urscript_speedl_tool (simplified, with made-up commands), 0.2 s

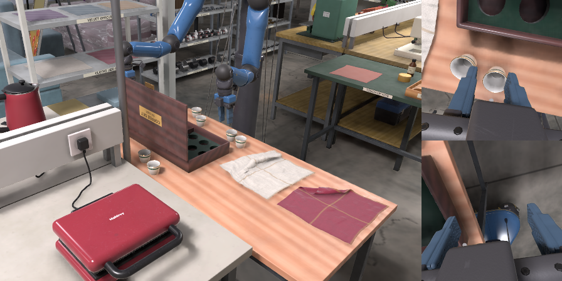R -394 765 1880, 0 100 0, -66 0 75, 94. L 97 797 1663, 8 99 -9, -68 12 72, 40. Base. Camera 927, 2 48 88, 100 -3 0

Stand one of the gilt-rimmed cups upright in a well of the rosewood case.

right: speedl(in_tool([0.000, 0.000, 0.000, 0.00, 0.00, 0.00]), a=5)
right: rq_move(0)
left: speedl(in_tool([-0.144, 0.127, 0.056, 0.25, -0.03, -0.07]), a=5)
left: rq_move(174)
set_base([0.000, 0.000, 0.00])
